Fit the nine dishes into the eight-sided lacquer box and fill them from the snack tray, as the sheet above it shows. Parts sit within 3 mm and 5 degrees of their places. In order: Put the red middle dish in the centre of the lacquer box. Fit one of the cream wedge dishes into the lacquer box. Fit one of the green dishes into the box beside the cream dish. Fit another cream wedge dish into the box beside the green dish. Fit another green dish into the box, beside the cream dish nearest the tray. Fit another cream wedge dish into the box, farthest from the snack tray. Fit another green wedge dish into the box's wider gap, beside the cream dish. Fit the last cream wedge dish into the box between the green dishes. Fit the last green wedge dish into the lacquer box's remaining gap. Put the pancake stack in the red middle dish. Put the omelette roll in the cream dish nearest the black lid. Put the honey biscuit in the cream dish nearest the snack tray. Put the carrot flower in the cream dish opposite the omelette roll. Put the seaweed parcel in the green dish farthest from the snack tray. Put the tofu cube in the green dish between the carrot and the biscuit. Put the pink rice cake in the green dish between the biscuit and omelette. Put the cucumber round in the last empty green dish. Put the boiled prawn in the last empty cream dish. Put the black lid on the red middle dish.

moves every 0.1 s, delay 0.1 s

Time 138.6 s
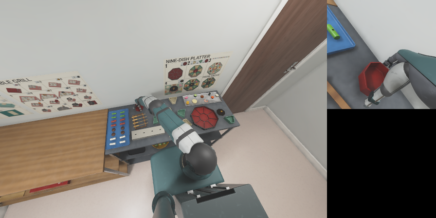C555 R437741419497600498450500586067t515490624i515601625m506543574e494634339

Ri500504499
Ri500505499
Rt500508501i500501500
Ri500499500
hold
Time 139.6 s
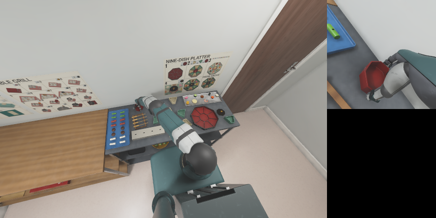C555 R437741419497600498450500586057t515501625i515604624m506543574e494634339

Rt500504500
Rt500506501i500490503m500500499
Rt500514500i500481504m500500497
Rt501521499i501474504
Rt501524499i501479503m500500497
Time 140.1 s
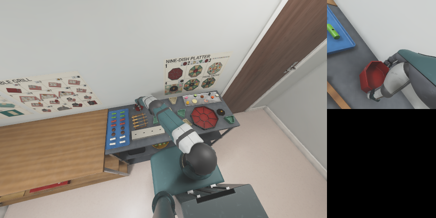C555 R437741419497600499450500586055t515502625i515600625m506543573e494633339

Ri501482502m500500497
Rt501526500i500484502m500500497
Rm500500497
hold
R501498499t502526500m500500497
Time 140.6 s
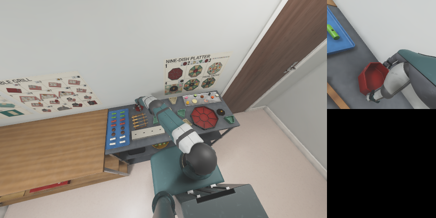C555 R437741419496600499450499586056t515499624i515596626m506543567e494633340

R501491499
R501481499i501485502m500500497
R501471499
R507471489
R517478473i500485502m500501499
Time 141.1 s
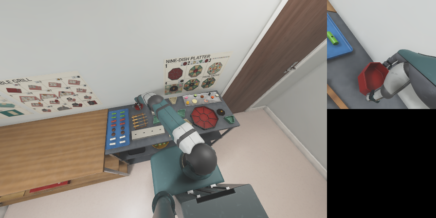C555 R438731417497600499450499586056t515499624i516596626m506544564e493619341

R526487458499499499500
R532494449
R535499445
R536500443
R539500445
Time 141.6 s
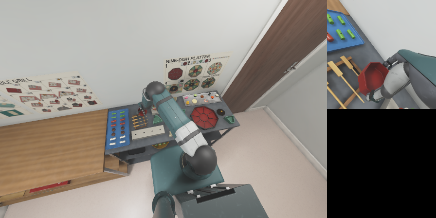C555 R454727392497600499449500586056t515499624i515596626m506544563e494596338

R542500449500501499500
R549500457499504500500
R556500468499507500500
R562500482499510500500
R566500494500513499500
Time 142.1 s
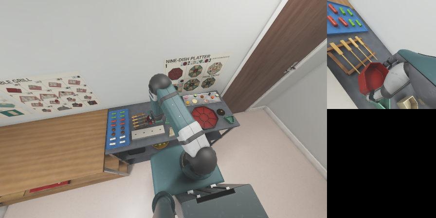C555 R477727373497600499455499589056t515499624i515596626m506544563e499588338

R567500503500515499500
R568500508500515499500t502527500i500486502
R569500510500516499500
R569500510500516499500
R570500510500516498500
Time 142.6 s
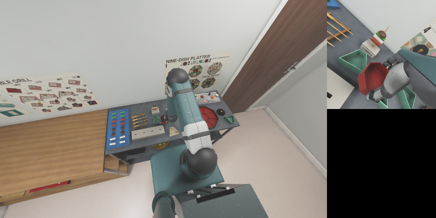C555 R511727375497600500481499598056t516499624i515596626m506544563e519586346

R570500511500516498500
R570499511501516498500
R570499510501516498500
R570500510500516498500
R570500510500516499500
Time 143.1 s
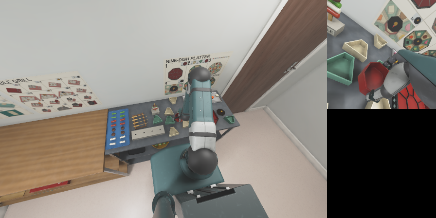C555 R548727381500600501512499599056t516499624i515596626m506544563e548586348

R570500510500515499500
R570499509500515499500
R570499509501515500500
R570499509501515500500
R569500509501515500500
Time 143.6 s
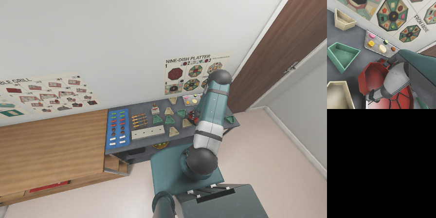C555 R579726385500600501536499593056t516499624i515596626m506544563e565587344

R566499508501514501500
R556503506501512501500t500527499i500487502
R540510504501508500500
R523512502500504500500
R510507500
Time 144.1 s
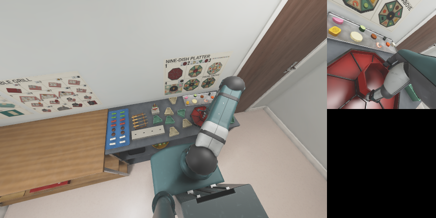C555 R605729389499600503554499584056t515499624i515597626m506544563e580592339

hold
hold
hold
R500503500501500499500
R500507500501499499500
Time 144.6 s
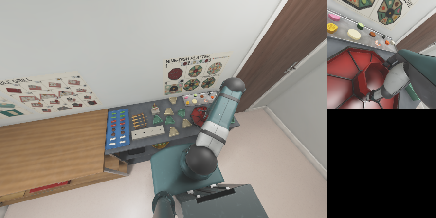C555 R607730389499600502554499584056t515499624i515597626m506544563e582594339

R500511500
R500512500
R500509500
hold
hold
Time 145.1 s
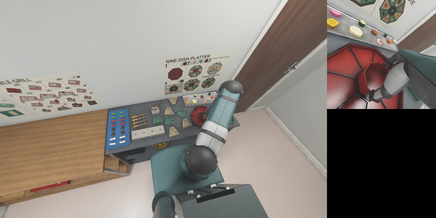C555 R607735389500600503554498584056t515499624i515597626m506544563e582598340

hold
R500497500
R500496500
R500499500
R500504500
R500507500
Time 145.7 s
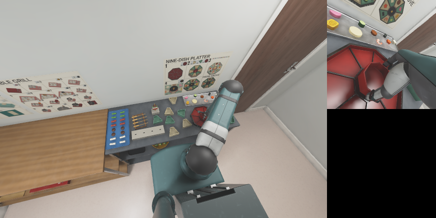C555 R607734389500600503554498584056t515499624i515597626m506544563e582598340

R500507500
R500506499
R500505500
hold
hold
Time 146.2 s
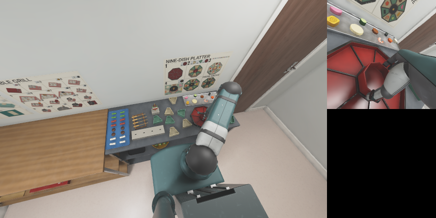C555 R607738389500600503554498584056t515499624i515597626m506544563e583601341

hold
R501495500
R501490500500499499500
R501491500
R500496500
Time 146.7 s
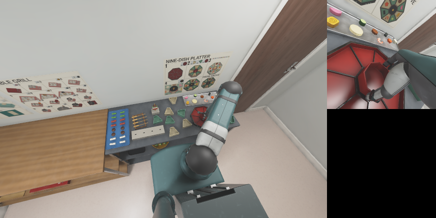C555 R607736389500600503553497585056t515499624i515597626m506544563e582599340

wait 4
R499500500
hold
hold
hold
R500497500
R499496499500501501500
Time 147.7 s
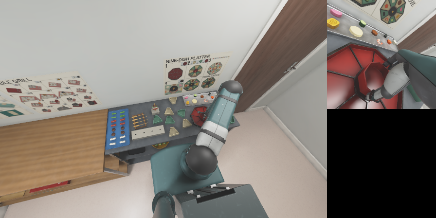C555 R607735389501600503553497585056t515500624i515597626m506544563e582598340

R499498499
R500503500t502527500i500487502
R500506501
R500507500
R500507499
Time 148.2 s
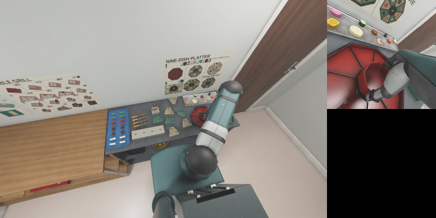C555 R607736389500600503554498584056t516500624i515597626m506544563e582599340

R500505500
R500503500
R500501500
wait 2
R500501500
R500502500
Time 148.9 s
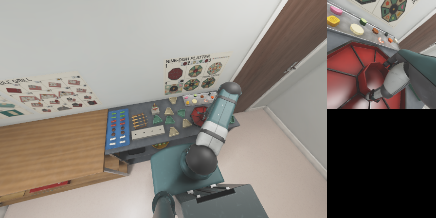C555 R607738389500600503554498584056t516500624i515597626m506544563e583601341

R500502500
R500502500
hold
hold
hold
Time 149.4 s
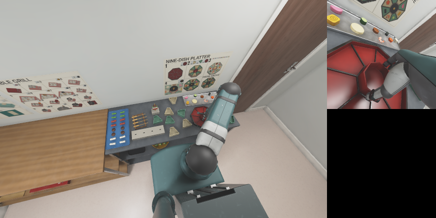C555 R607739389500600503554498584056t516500624i515597626m506544563e583602341

R499500499t500514501i500494502
Rt499500500i500501500
R500500500t500498500i500502499
Rt500496500i500503499
hold
hold
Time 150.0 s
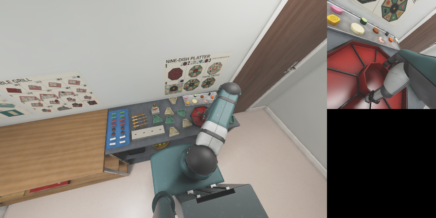C555 R607739389500600503554498584060t515496624i515598626m506544563e583602341

Ri500504499
hold
Rt500498500i500504499m500500501
Rt500496500i500501500m500499505
Rm500500506
Ri500501500m500500506
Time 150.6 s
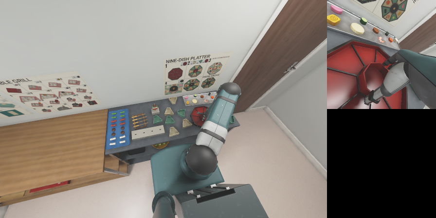C555 R607739389500600503554498584065t515492624i515601625m506544565e583602341

R500495500m500500506
R500486500
R500478500m500500503
R500475500
R500481500m500500501
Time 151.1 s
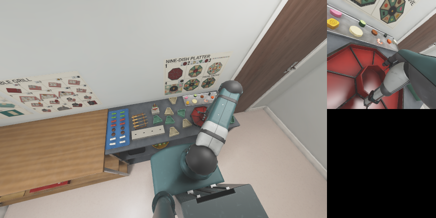C555 R607732389500600503554497584066t515491624i515601625m506544573e582595340

R500491500
hold
hold
Rt500499500i500502499
hold
hold
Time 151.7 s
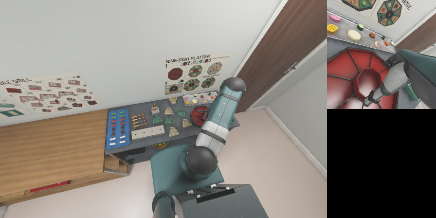C555 R607729389500600503554498584067t515490624i515600625m506544574e582593339

hold
Rt501505501i506508498m500495501
Ri507507499m500499505
Rt501502500i507507498m499503509
Rt500496499i504506498m499503509
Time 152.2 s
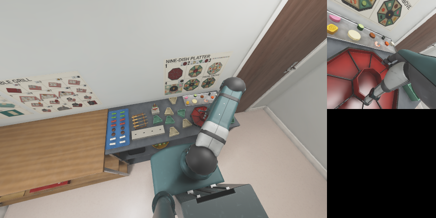C555 R607729389500600503554498584065t516494624i522605624m506542579e582593339

Rt500496499i502507497m499504509
Rt500496499i501507497m500505509
Rt500500499i501506497m500506509
Rt500503500m500506508
Rt500506501i500506497m500507508
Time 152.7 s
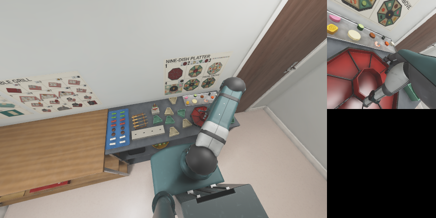C555 R607729389500600503554498584076t516491623i524613621m505550594e582593339

Rt503507502i500506497m500508508
Rt504507501i500506497m500508508
Rt503507500i501506496m500509507
R501499500500501501500t500507500i501506496m500510507
R510498498498504503500t499506500i501506496m500510506
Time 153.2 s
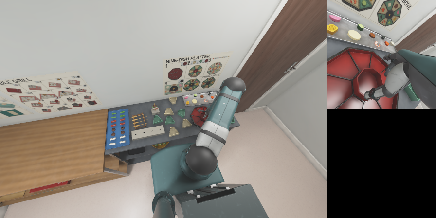C555 R607729389500600503554498584075t520501625i524620618m505562605e582593339

R521496496496508506500t498504500m500511505
R533493494494513509500i500506496m500512505
R541491492492517512500i500506496m500512504
R548490492491519514500i500506496m500513503
R552490492491520514500i500506496m499510503
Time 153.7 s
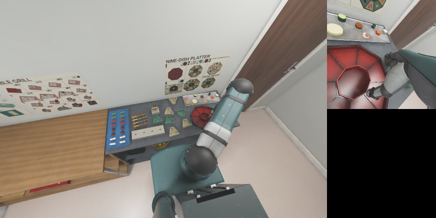C555 R624725385481598494572518568084t518506625i525628613m505582614e589592333

R554490493491521514500i500505496m499507503
R554491493492520513500i501505496m500505503
R550495494492518512500i501505495m500505503
R542501495494515510500i501505495m500505502
R527510496496510506500i501505495m500505502
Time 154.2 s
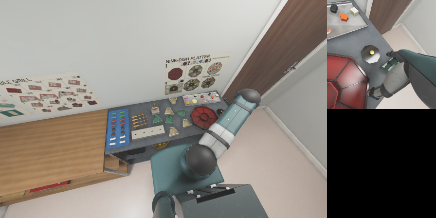C555 R648722383457590491582543536092t518506625i525634608m504592619e600604327

R513517498498505502500m500504502
R504513499i500505495m500504502
Ri500505495m500504502
Ri500505495m500504502
R500500500500500500500i501505495m500504502
